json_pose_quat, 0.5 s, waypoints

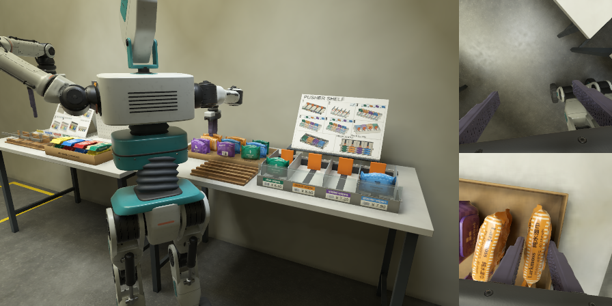R 548 -490 64, 0 0 -100, 60 -80 0, 40. L 396 332 292, 0 0 -100, 0 -100 0, 128. Base. Camera -1113 236 531, 85 -43 -30, -45 -89 2
{"right": {"position": [0.548, -0.490, 0.064], "rotation": [0.002, 0.949, 0.315, -0.002], "gripper": 0.040}, "left": {"position": [0.396, 0.332, 0.292], "rotation": [0.000, 1.000, 0.001, 0.000], "gripper": 0.128}, "base": [0.000, 0.000, 0.000]}

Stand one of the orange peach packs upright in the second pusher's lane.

{"right": {"position": [0.539, -0.493, 0.170], "rotation": [-0.003, 0.956, 0.294, -0.001], "gripper": 0.038}}
